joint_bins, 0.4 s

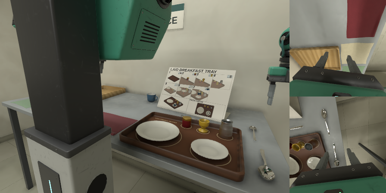R joints 27 101 -58 125 -100 59 -149, 341 -505 184, 0 0 -100, -1 -100 0, 60. L joints 69 87 -86 136 -114 88 -54, 370 432 243, 6 25 -97, -96 26 0, 62. Torso joints 788. Base. Camera -327 -343 335, 84 49 -25, 50 -86 0

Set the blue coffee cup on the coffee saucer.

128 129 128 130 127 129 131 140 128 130 128 128 128 126 126 145 128 116 169 128
